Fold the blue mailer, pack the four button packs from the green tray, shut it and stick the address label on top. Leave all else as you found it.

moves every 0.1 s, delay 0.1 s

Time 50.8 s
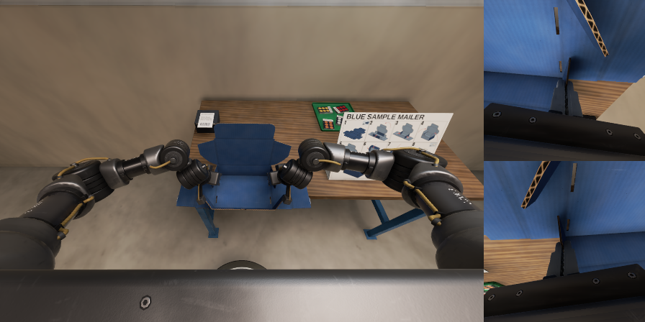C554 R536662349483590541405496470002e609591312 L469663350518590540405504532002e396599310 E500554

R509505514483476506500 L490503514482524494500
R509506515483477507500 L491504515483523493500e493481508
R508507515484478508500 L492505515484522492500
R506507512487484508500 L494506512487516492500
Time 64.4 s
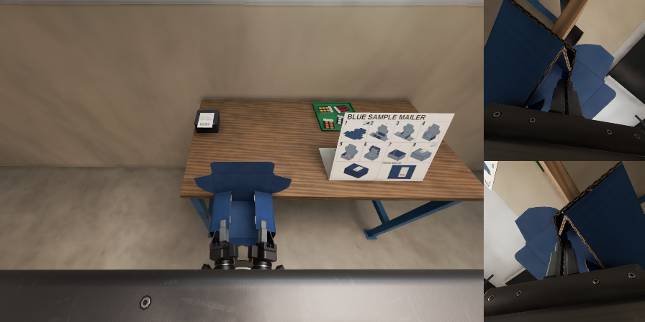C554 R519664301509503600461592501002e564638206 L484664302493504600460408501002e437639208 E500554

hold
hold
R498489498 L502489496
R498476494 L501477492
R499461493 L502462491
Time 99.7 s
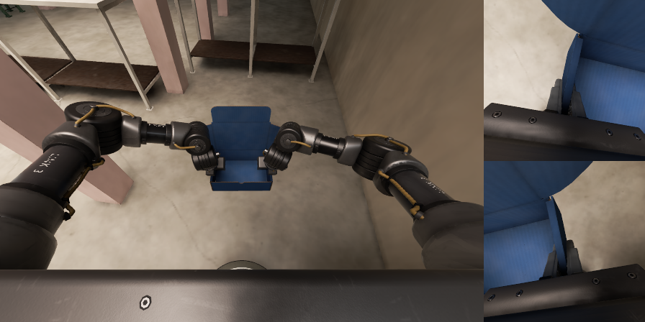C554 R530664361500591542600500500009e589590315 L471664361500591542600500500009e416571325 E500554

B433500490
B432500488
B429500487
B427500485
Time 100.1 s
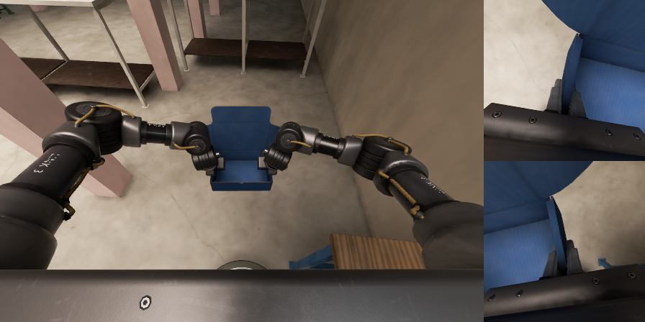C554 R530664361500591542600500500009e589590319 L471664361500591542600500500009e416572328 E500554

B425500485
B425500484
B424500483
B426500482
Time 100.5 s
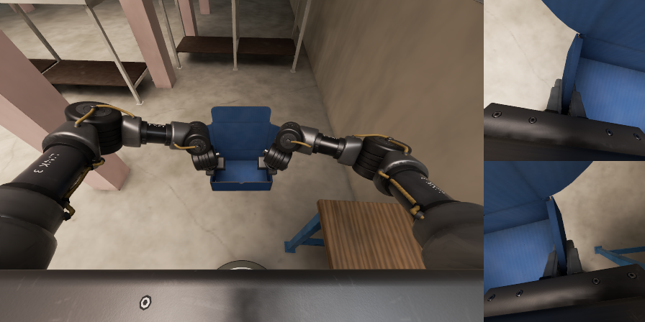C554 R530664361500591542600500500009e589590314 L471664361500591542600500500009e416572324 E500554

B428500482
B430500482
B433501482
B436501483
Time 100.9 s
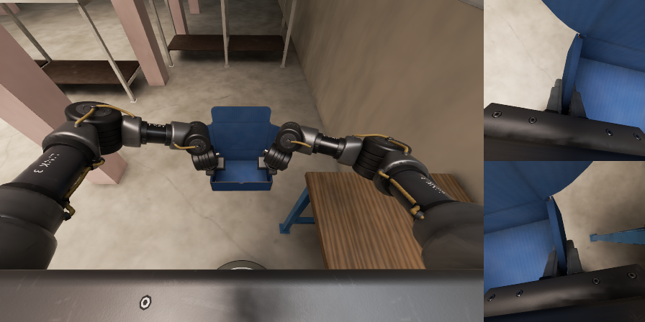C554 R530664361500591542600500500009e590590315 L471664361500591542600500500009e417572325 E500554

L501500500 B441500486
B447500489
B452500488
B458500488
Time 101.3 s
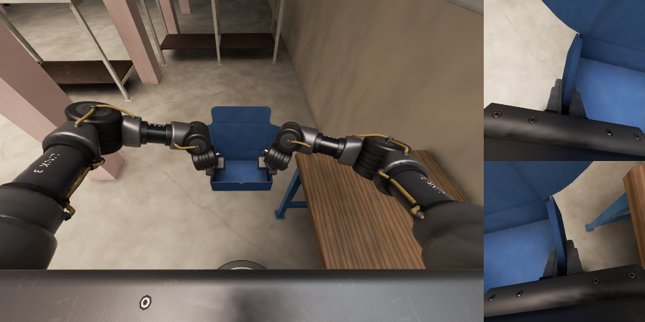C554 R530663361500591542600500500009e589590320 L471663361500591542600501500009e416572328 E500554

B464500491
B471500492
B478500494
B486500496
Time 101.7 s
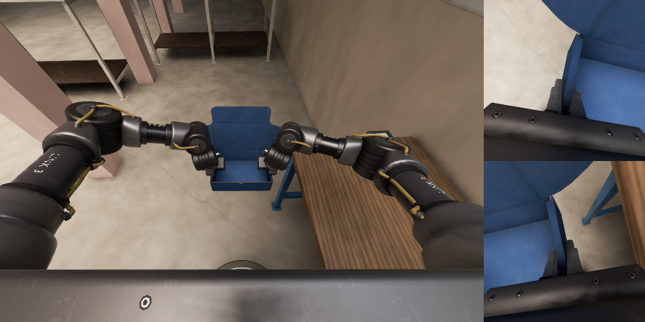C554 R530664361500591542600500500009e589590319 L471663361500591542600500500009e416572328 E500554

B493500498
hold
hold
hold
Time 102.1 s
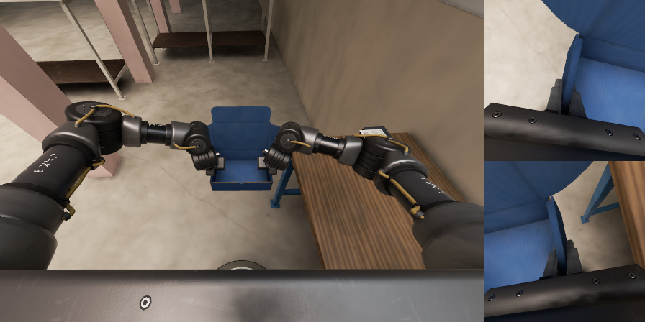C554 R530664361500591542600500500009e589590319 L471664361500591542600500500009e416572328 E500554

hold
R500499499500500500500 L500499499
B501500497
B505500488
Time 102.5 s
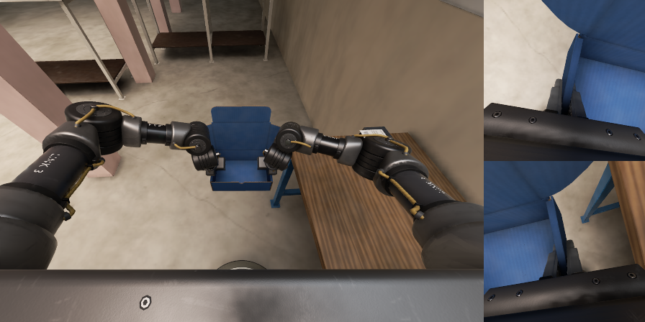C554 R530664361500591542600500500009e589590319 L471664361500591542600500500009e416572328 E500554

B510500477
R502501501 B514500466
L502501502 B518499456
L502500501 B522499447
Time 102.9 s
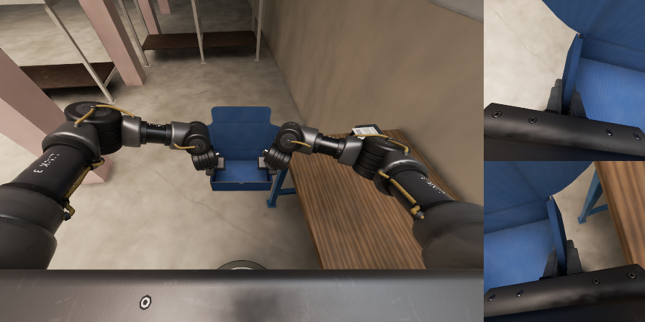C554 R530664361500591542600500500009e591590318 L471664361500591542600500500009e418572330 E500554

B526499440
R501500500 L501500500 B529498433
R501500500 B531498425
B533498421
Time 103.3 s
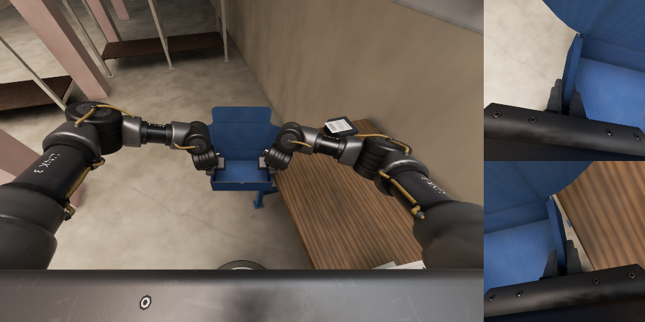C554 R531664361500591542600500500009e593590318 L471664361500591542600500500009e420572332 E500554

L502499500 B535497419
B535497419
B534497419
B534497421
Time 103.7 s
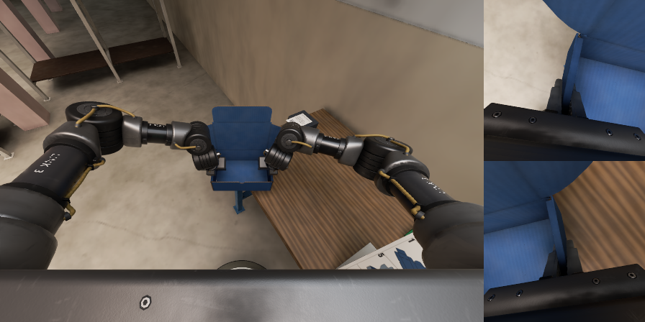C554 R531664361500591542600500500009e592590317 L471664361500591542600500500009e420572331 E500554

B533497423
B531498429
B528498433
B525498441
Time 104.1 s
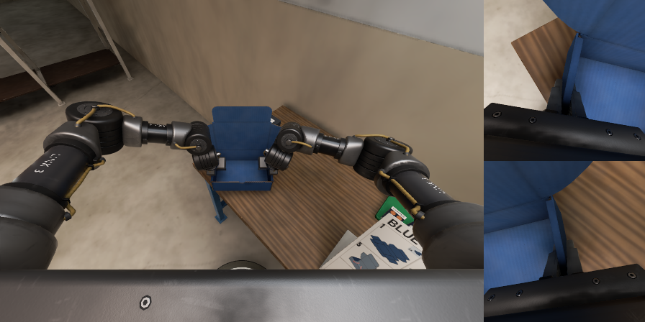C554 R530664361500591542600500500009e592590317 L471664361500591542600500500009e419572331 E500554

L499499499 B522498448
B518499459
R498499499 B513499469
L498500499 B509499479
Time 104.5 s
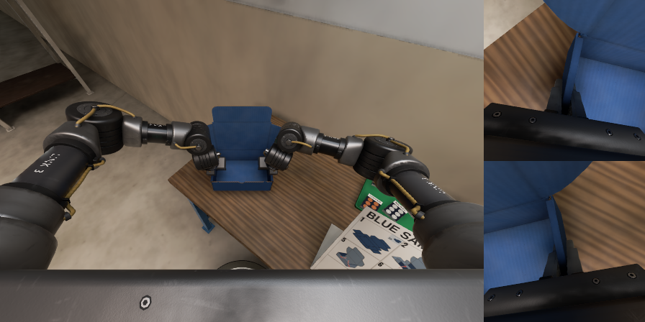C554 R530664361500591542600500500009e590590318 L471664361500591542600500500009e417572328 E500554

L498499498 B505499488
R498498499 L498499498
hold
hold
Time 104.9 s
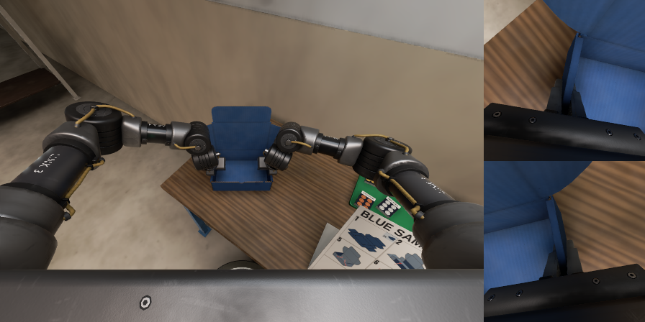C554 R530664361500591542600500500009e589590318 L471664361500591542600500500009e416572327 E500554

hold
hold
R500509500 L501509500 B500500500
R499517500 L500517500
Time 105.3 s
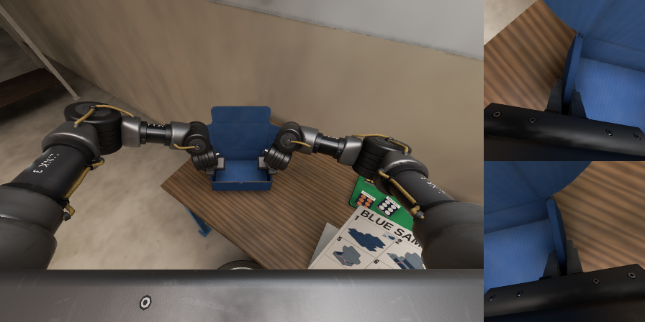C554 R530664361500591542600500500009e589591319 L471664361500591542600500500009e416572327 E500554

R499518499501499500500 L500518499
R499511500501499500515 L500511500500499500515
R500505499 L501505500
L501502500500500500500
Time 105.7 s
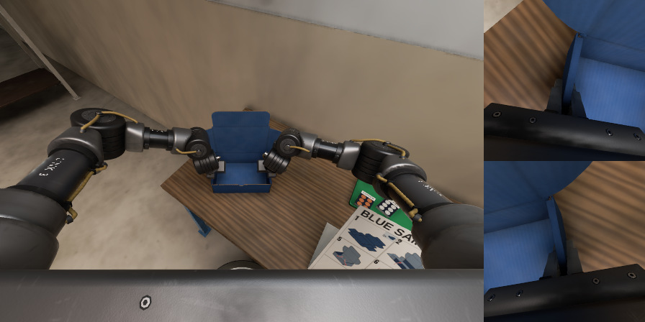C554 R530669361500591542600500501009e589593317 L471669360500591542600500500013e416576326 E500554

hold
hold
hold
R500500500
hold
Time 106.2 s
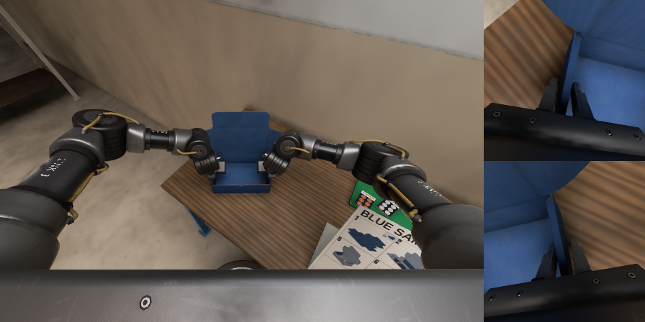C554 R530670361500591542600500501024e589593317 L471670361500591542600500500024e416576326 E500554

R500500499
R500499499
hold
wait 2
R501485495501500500500 L500492498
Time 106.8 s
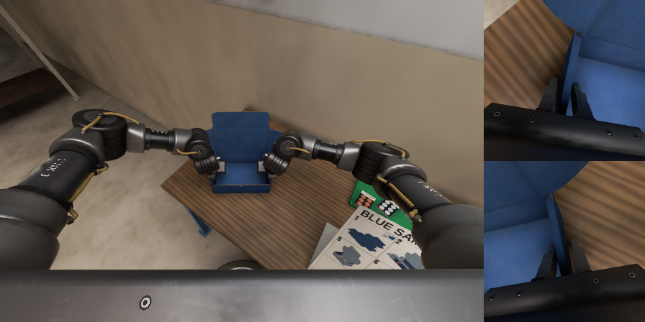C554 R530670361500591542600500501024e589593317 L471670361500591542600500500024e416576326 E500554

R501469490502500500500e502482509 L500484495501500500500
R501450484503501500500e500458520 L500475492502500500500
R507443479504501500509e498438525 L500470489502500500500
R529450478504504499500e512430520 L499464488502500500500
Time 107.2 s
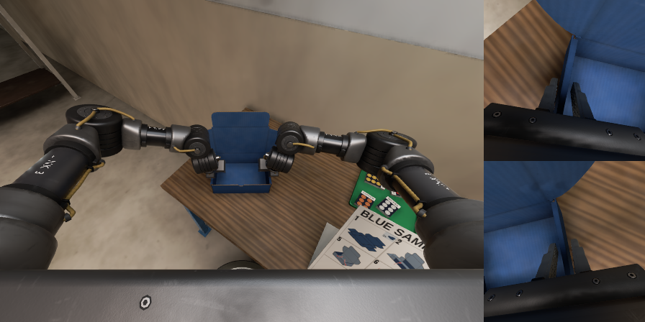C554 R530654355499589546600501500024e590580323 L471662358500590544600500500024e415571327 E500554

R554467478502508499518e527433508 L499460488502501501500
R570481480501511499500e539440498 L498458491501507503500e500461507
R576487481500512500512e543444490 L496459494498513505504e496453504
R578490481500512499500e546452483 L491464498496519507500
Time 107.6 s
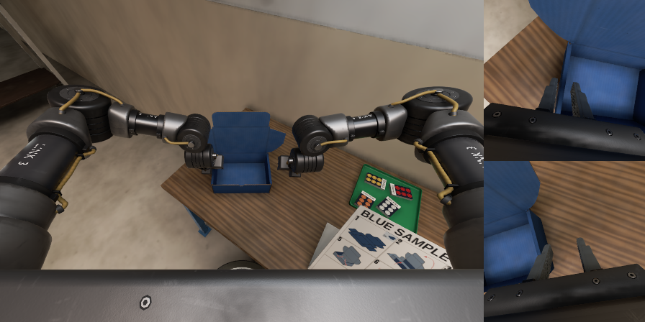C554 R553643347506587549599500489052e603556324 L470646354501589545600503492025e414557330 E500554

R577490480501511499509e555468472 L488471501494522508506
R575490480501511499500e562484460 L488475504493524508500
R575491481501511500509e567491451 L488475505493524508500
R575491482501511500500e565493441 L490475504493524508500
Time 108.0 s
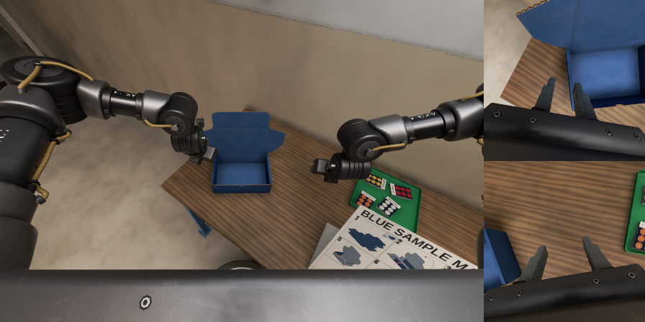C554 R583639340513586549597500474070e627547309 L466635355504593537592511461031e408546328 E500554

R577491481501511499510 L489475504493524509505
R576489482501511499500 L488474504494524508500
R575491481502512499509 L486477503494525508500
R575490482502512499500 L487476504494524508500
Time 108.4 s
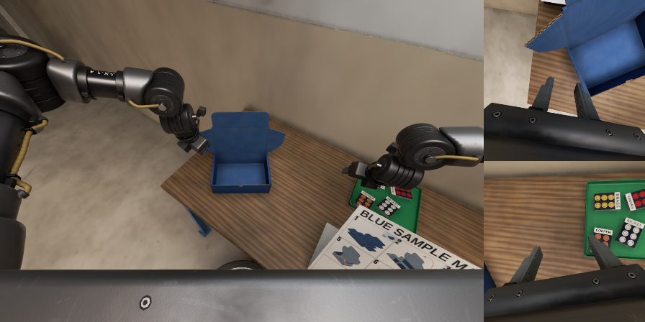C554 R612636333521585548591500460089e649547281 L461626357504596527572516433036e402537326 E500554

R574490481502511499508 L488477504494522508503
R572491482501510499500 L491481503495519507500
R565492483501510500503 L492484503496516506500e503479497
R551493487501508500500 L493488503497512504500e504481497
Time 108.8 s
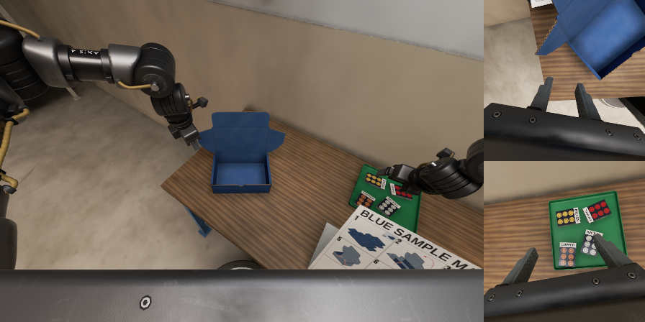C554 R640633326528585545585500447100e659550251 L457618358501598520550517415039e402530325 E500554

R537495491501506499500 L494491502497509503500
R519497496 L496496501
L498498501
hold
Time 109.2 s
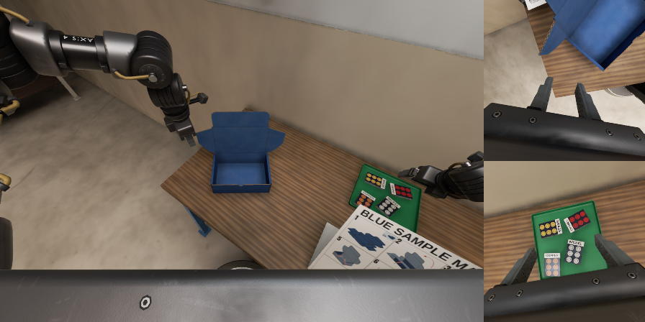C554 R650631323531584544582500443100e660551243 L455615359500598517543516411039e403526324 E500554

hold
hold
R500500499
hold
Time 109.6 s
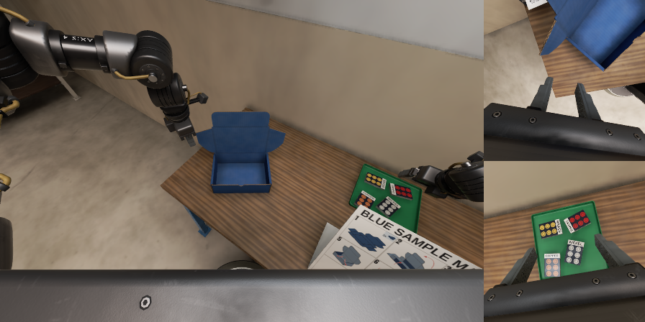C554 R650631323531584544582500443100e660551243 L455615359500598517543516411039e403526324 E500554

L500500499
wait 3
R500508498496504504495
R501517497492508509484
R501528495487513514500
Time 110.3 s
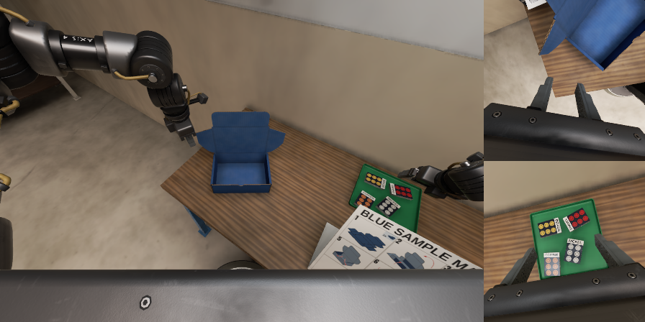C554 R650633323530586541580501440100e660551244 L455615359500598517543516411039e403526324 E500554

R501535494483515517474
R501540493481518520500e493497542
R501541493480518520495e490499544
R501541494484516517500e489507540
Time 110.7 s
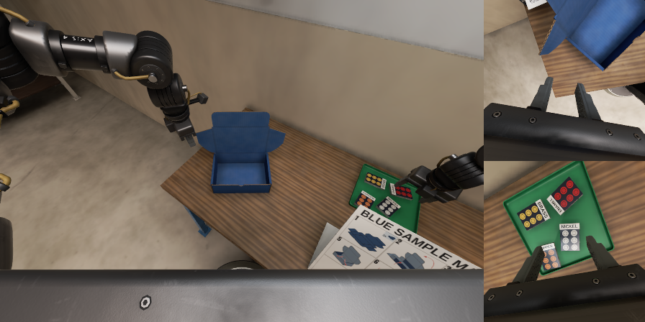C554 R650649320511599512563503422068e657550261 L455615358500598517543516411039e403526324 E500554

R500540495488511512500e489513532
R499534497493506507500e491513521
R499524499
R499513499
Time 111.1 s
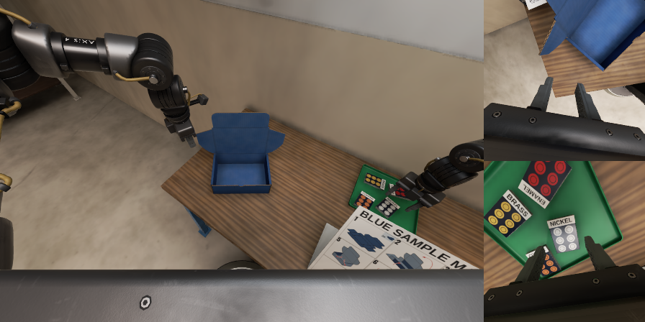C554 R650664319500600500554500416068e653556271 L455616358500598517543516411039e403527324 E500554

hold
hold
hold
hold
R500511500500501500500
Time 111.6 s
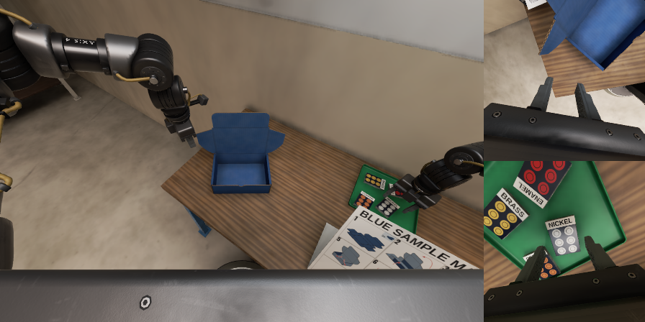C554 R650665319500600500554500416068e653556271 L455616358500598517543516411039e403527324 E500554

R500521499
R499524498
R499519499
R499515500
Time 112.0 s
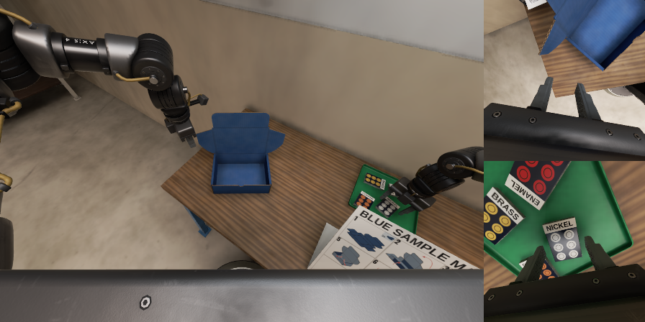C554 R650671318500600500553500415068e652559273 L455616358500598517543516411039e403527324 E500554

R500512500
R500507500
hold
hold
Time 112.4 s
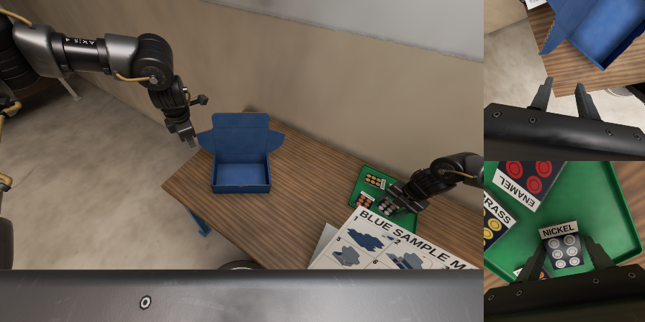C554 R650676318500600500553500415068e651562275 L455616358500598517543516411039e403527324 E500554

R500500500500500500483
hold
hold
hold
hold
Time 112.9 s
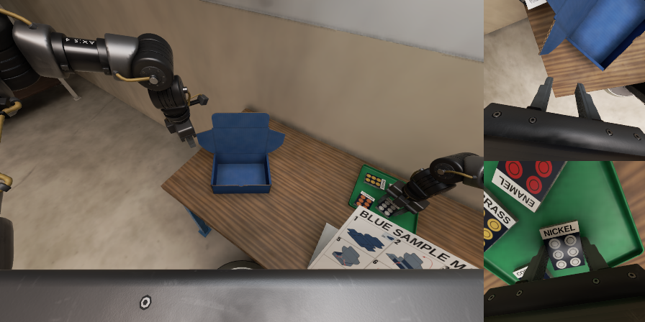C554 R650676318500600500553500415055e651562275 L455616358500598517543516411039e403527324 E500554

hold
R500499500501500500496
hold
hold
hold
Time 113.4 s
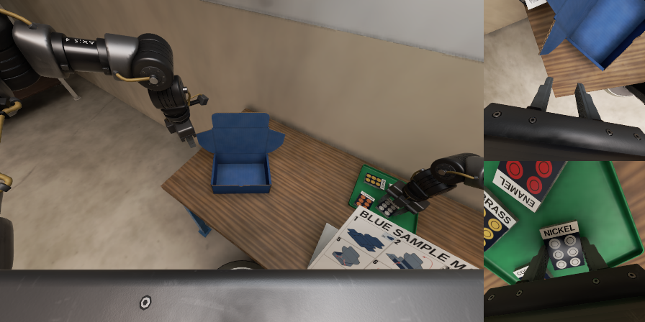C554 R650676318500600501553500415054e651562275 L455616358500598517543516411039e403527324 E500554

R500485499
R499468500
R496448501500501500500
R489440503499502500500
